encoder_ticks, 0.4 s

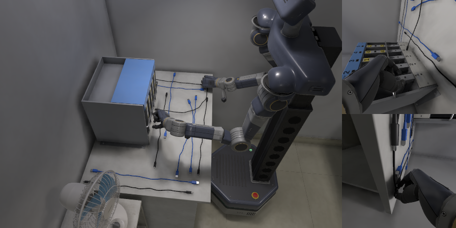R joints 13 -33 -3 96 -85 -27 32, 313 -356 11, 12 -80 -59, 99 13 3, 2, tips 14 36 125, 15 61 127, 6 43 74, -10 40 66, -21 39 60. L joints 12 19 -7 83 51 -67 -117, 582 125 145, 72 -6 -69, 3 100 -5, 9, tips 15 -30 124, 15 -64 126, 7 -44 74, -10 -40 66, -21 -39 60. Torso joints 630. Base. Camera 384 950 1234, 9 -63 -77, -99 -11 -2
2195,1668,2008,3144,1078,1745,2412,2,14,36,125,15,61,127,6,43,74,-10,40,66,-21,39,60,2180,2266,1970,2992,2627,1281,719,9,15,-30,124,15,-64,126,7,-44,74,-10,-40,66,-21,-39,60,630,0,0,2048

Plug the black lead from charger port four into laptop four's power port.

2195,1668,2009,3141,1079,1746,2409,0,16,46,122,18,47,123,6,43,72,-10,40,64,-21,39,58,2180,2266,1970,2993,2627,1280,720,9,15,-30,124,15,-64,126,7,-43,74,-10,-40,66,-21,-39,60,630,0,0,2048
